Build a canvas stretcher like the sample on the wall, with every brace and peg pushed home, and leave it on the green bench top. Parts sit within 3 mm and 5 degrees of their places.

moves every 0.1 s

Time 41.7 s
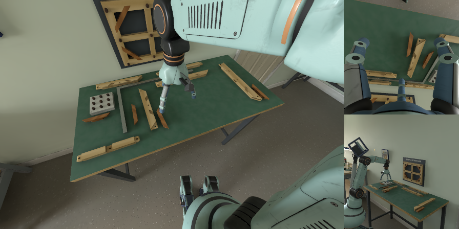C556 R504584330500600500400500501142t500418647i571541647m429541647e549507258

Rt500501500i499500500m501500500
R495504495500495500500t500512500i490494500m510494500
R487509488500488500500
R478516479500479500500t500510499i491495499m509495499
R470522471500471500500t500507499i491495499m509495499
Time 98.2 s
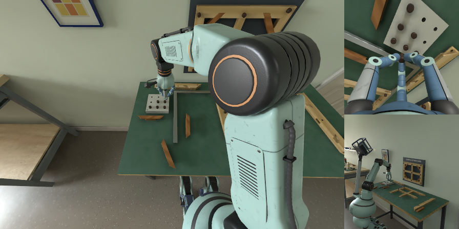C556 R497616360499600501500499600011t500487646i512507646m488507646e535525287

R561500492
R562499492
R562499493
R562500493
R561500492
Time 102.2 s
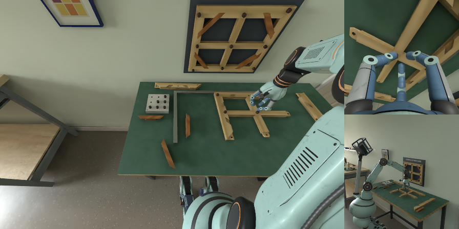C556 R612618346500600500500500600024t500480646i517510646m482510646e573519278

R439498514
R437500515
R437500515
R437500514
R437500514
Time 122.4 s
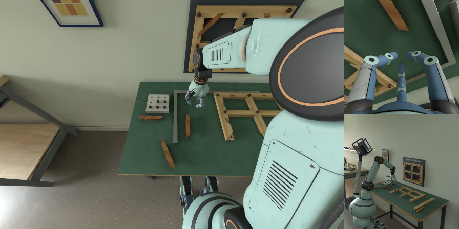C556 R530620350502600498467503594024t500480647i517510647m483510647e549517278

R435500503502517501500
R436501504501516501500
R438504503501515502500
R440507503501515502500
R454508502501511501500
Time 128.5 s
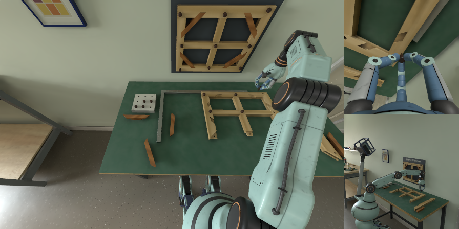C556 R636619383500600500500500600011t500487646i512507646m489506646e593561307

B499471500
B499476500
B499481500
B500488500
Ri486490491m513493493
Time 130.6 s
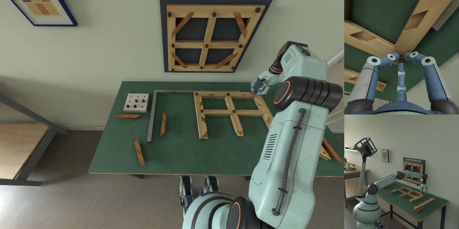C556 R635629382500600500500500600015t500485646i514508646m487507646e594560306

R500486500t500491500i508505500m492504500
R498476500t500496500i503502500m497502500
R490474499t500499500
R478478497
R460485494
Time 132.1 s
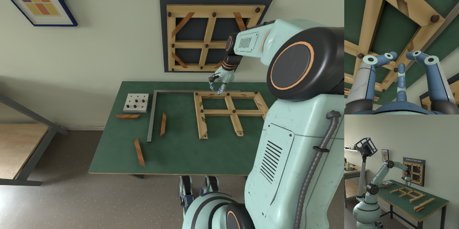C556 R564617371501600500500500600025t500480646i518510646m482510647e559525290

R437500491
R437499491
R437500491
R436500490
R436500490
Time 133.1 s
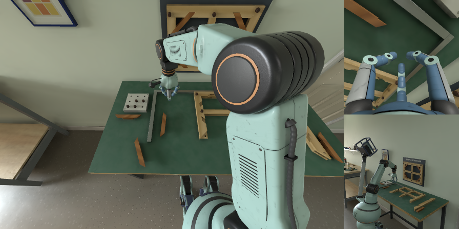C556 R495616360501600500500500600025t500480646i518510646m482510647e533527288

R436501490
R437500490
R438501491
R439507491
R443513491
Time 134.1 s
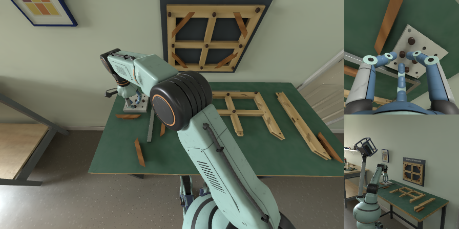C556 R448624353500600500500500600025t500480646i518510646m482510647e507546292

R501500501
R500501501
R500506501
R500511501
R500513501
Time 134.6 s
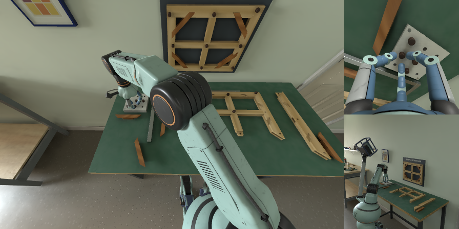C556 R448626353500600500500500600025t500480646i518510646m482510647e507547293

R500511501t500504501i497498501m505497500
R500506500
Rt500505500i496498500m505497499
Rt500506500i495497500m504498500
Rt500503498i496498498m504498498
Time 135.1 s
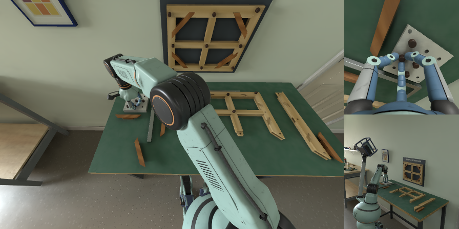C556 R448629353500600500500500600014t500485647i514508647m487507647e507547293

Rt500507497i491495495m510495495
R500499500t500511494i485491491m515491491
R500487500t500512494i485491491m515491491
R501474500
R507471500
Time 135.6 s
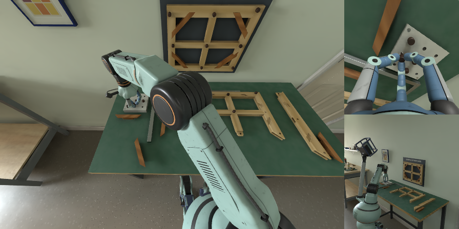C556 R449623353500600500500500600011t500487646i512507646m489506646e508546292

R517475499
R536484499
R553491498
R562496497
R563498497
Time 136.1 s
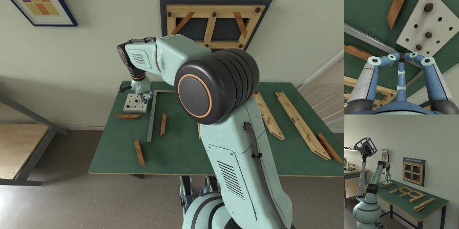C556 R470616353500600500500500600011t500487646i512507646m489506646e522531287

R563499498
R563499497
R564500497
R565500497
R565500498
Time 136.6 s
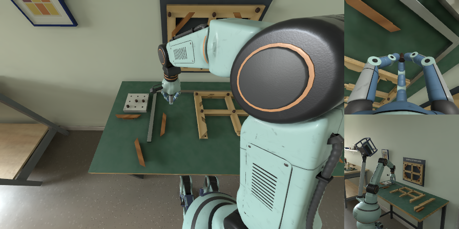C556 R505616351499600500500500600011t500487646i512507646m489506646e540519280

R564499498
R564499497
R565500497
R564500497
R564500497
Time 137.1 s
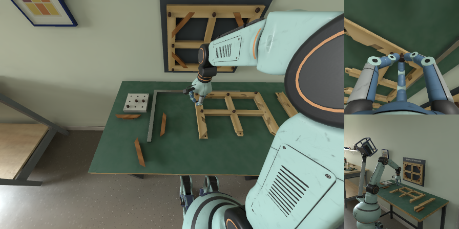C556 R539616350499600500500500600011t500487646i512507646m489506646e552514274

R564500498
R564500498
R564500498
R565500497
R565500498
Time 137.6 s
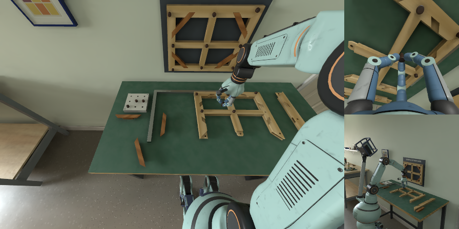C556 R574616348499600500500500600011t500487646i512507646m489506646e560514273

R565500498
R565500497
R565500497
R566500498
R564502498
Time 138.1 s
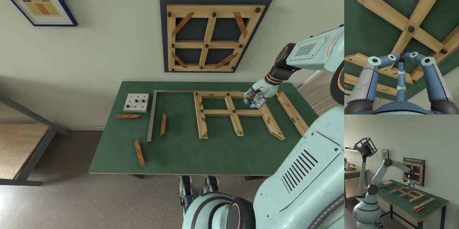C556 R609616347499600500500500600011t500487646i512507646m489506646e572518277

R562507498
R558512498
R543516498
R527517499
R512510500
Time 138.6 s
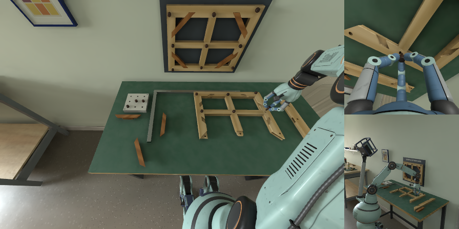C556 R634622346499600500500500600011t500487646i512507646m489506646e585526283

hold
R500500501
hold
hold
Ri486490491
R499500500
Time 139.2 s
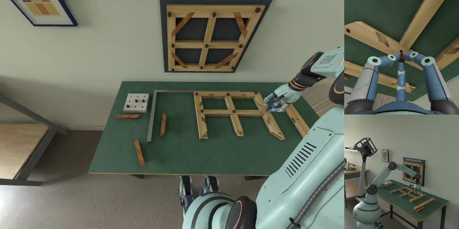C556 R635623346500600500500500600011t500487646i512507646m489506646e586527284

R498500501
hold
hold
hold
R501505498
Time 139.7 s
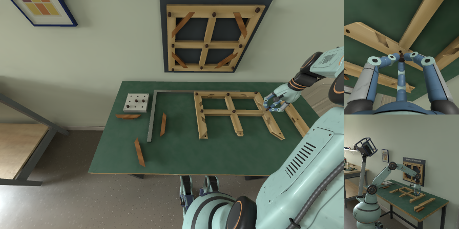C556 R635623346500600500500500600011t500487646i512507646m489506646e586526284

R501510497
R501512498
R500511500
R500510500
R500509500t500509496i490493494m511494494
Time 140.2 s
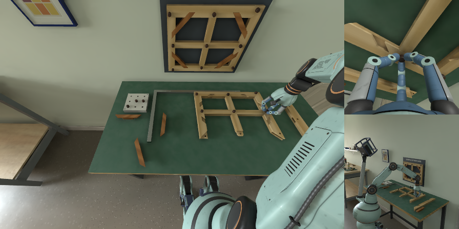C556 R635629345500600500500500600011t500487646i512507646m489506646e587528285

Rt500503499i496498498m504498498
Rt500499500i501500500m499500500
R500499500t500497500i503501500m497502500
R500496500t500495500i504502500m496502500
R501486500t500491500i507505500m491505500
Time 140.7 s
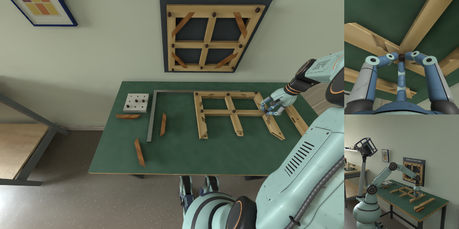C556 R635628345500600500500500600019t500482646i516508646m486508646e587528285

R501476500500498500500t500494500i505504500m493504500
R504475499500492500500t500485500i514508500m485509500
R508481497500486500500t500481500i517510500m482511500
R518488495499477500500
R527492492499470500500t500491500m491505500
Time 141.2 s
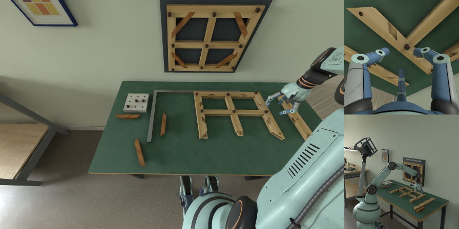C556 R641618344500600500473500596064t500460647i534520646m466520646e587526282

R532496491500466500500
R534498490500465500500
R534500490500464500500
R534501491500464500500
R533504491500464499500
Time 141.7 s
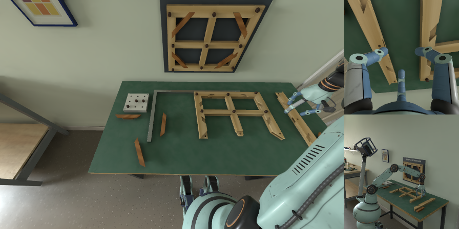C556 R659617339499600500419499559067t500458647i536521646m464521646e597532283

R532509491500465499500
R529515492500465499500
R524519493500467500500
R518518495500474500500
R512515497500482499500
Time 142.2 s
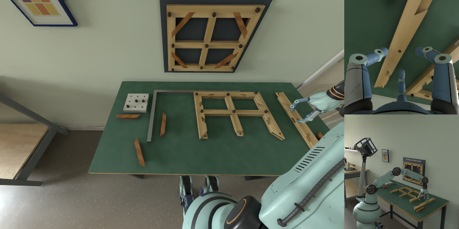C556 R672626335499600500400499505068t500458647i536521646m464521646e607540284

R506508498500491499500
hold
hold
hold
R499508501
R499516501
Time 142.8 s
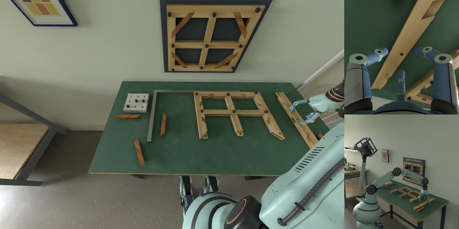C556 R673628335500600500400500500068t500458647i536521646m464521646e608541284

R499519500
R500515500t500506500i495497500m505498500
R500508500t500512500i490494500m510494500
R500503500t500512500
Rt500501500i499499500m501499500
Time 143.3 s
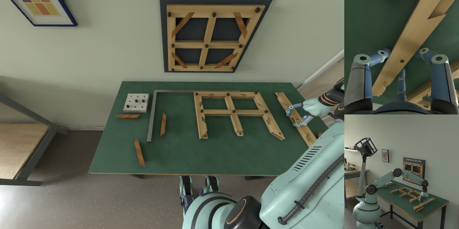C556 R673634335500600500400500501053t500465647i529518646m471518647e609543285

Rt500504497i497497498m503497498
Rt500509496i492493496m508494496
R500498500i491493496m509493496
R500485500t500513497i490492497m510492497
R499472500i494492498m506492498
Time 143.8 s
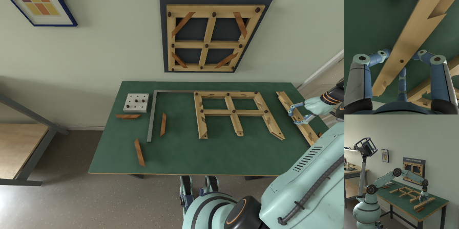C556 R673630335500600500400500501045t500465646i523516644m477516644e609543284

R496468499500504499500t500514497i496492499m504492499
R490472496500508500500t500512497i497491499m502492499
R475480490500515500500
R460489484500522500500i498490498m502491498
R452494481500525500500
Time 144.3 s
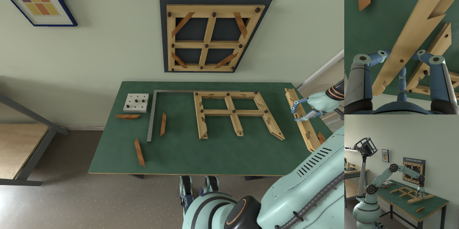C556 R660620330501600500404501527045t500465647i523516645m477516645e599530279

R449497481500527501500
R448499480500528501500t500513496i499490498m501491498
R448499480500527501500i493494497m507494497
R448499480499527501500
R448499481499527501500
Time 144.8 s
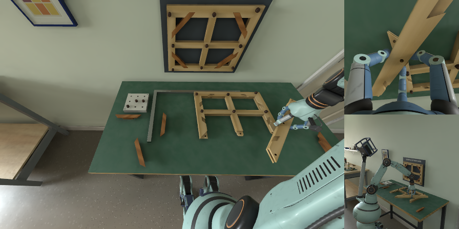C556 R632620319500600500430500571043t500465647i521516645m479516644e579515269

R448499481500527500500
R447499480500528500500i496493498m504492498
R448499480500527501500
R448500480500527502500
R449504481500527501500i497492498m503492498
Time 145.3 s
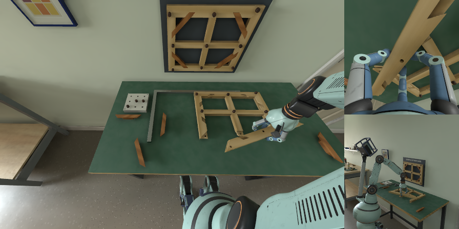C556 R604620308501600501474499597043t500465647i521516645m479516644e561506255

R454508483500525501500
R464510486499520501500
R476509491499513501500
R488506496500507501500i498491498m502491498
R496502499i495494498m504494498
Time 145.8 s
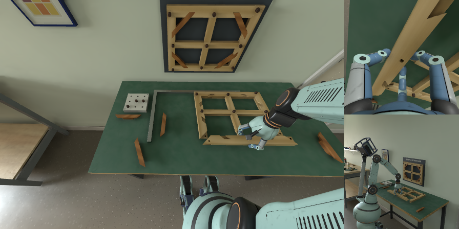C556 R590624302500600500501500600043t500465647i521516645m479516644e556504247

hold
hold
R502507500499499501500
R503515499498500501500
R502518499498500500500
R501517499
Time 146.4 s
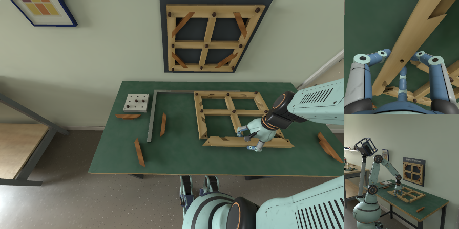C556 R590630302499600498500502600042t500465647i520516644m479516644e558506252

R500515499i497493498
R500512500t500509497i498495498m503495498
R500507503t500503499i499498499m501498499
R500502507t500499500i501501500m499501500
R500500509t500497500i503502501m497502501
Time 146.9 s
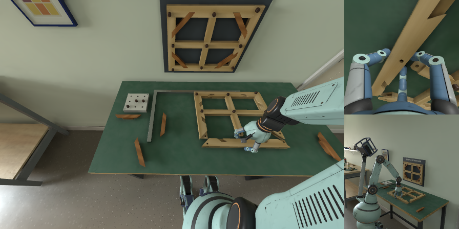C556 R591635303500600498500502600043t500464647i520517644m480516644e561507256

R500500511t500496500i505503501m495503501
R499500513t500495500i512504502m490503502
R499500514t500496500i513503501m490502501
R499500515i511502501m492501501
R500500515t500499500i504500501
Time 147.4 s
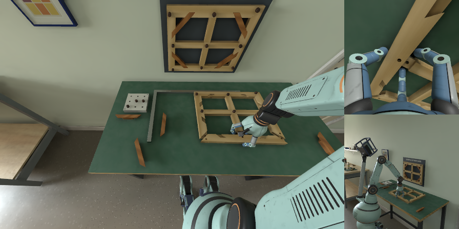C556 R590635310500600498500502600064t500457647i534520646m469520646e562508260

R500500515
R499500513i499499500
R499500507t500501500i499499500
R500500502
Rt500502500
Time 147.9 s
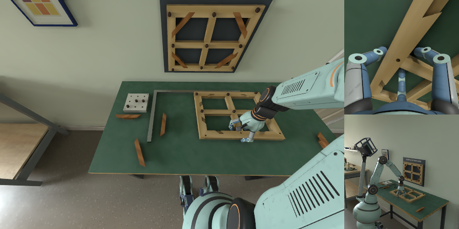C556 R590635315500600498500502600065t500456647i534520647m467520646e563510263

Rt500503500
Rt500501500i501501500m497501501
R500500498
R500498497t500501499i502501500
R500487497m499500500
R500475499t500502500i501500500
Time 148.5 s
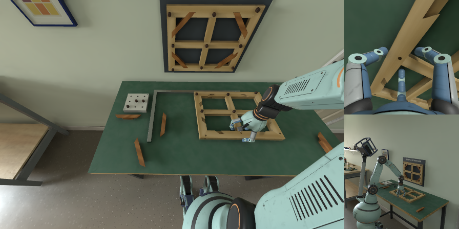C556 R590631314500600498500502600067t500457646i536520647m465521647e562509261

R495471501
R486473504t500505501i495497500m506497500
R468482509t500512500i489494500m511494500
R452490513t500512500m511494500
R443496515t500513500i489494500m511493500
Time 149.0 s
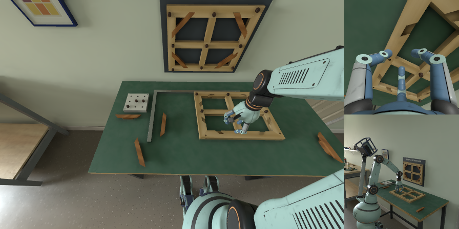C556 R574620318500600498500502600044t500470647i526515647m474515647e557506253

R439499516501500501500t500512500i490494500m510494500
R437501517t500504499i495497499m505497498
R438501517t500504500i496498500m504498500
R438501517t500504499i496498498m505497498
R438501516t500508497i491495496m509495496
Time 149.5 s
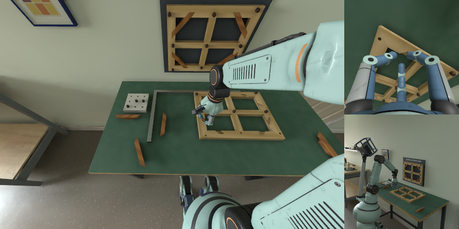C556 R541620326501600498500502600023t500480646i517510646m484509646e554507258

R438501516t500502499i498499499m502499499
R437501516501500501500t500503499i495497499m504498499
R438501516t500498502i503502502m497501502
R437501517t500502499i498499499m502498499
R437501517t500497501i504502502m496502502
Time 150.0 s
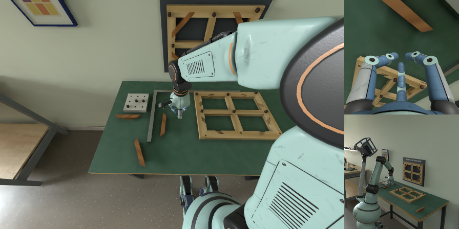C556 R508620335501600499500501600016t500483645i514508645m487507645e545513270

R437501517
R437502516m496503502
R437502516t500499501
R437502516501500501500
R439502516
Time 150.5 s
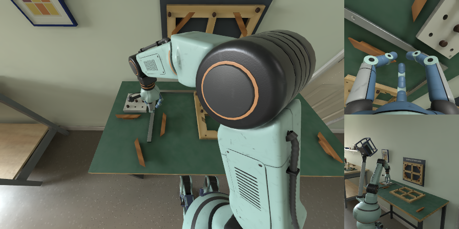C556 R474620344501600499500501600024t500480647i517510646m483510647e527524282

R439501517
R439502517
R440505516
R444508514
R457510511501500501500
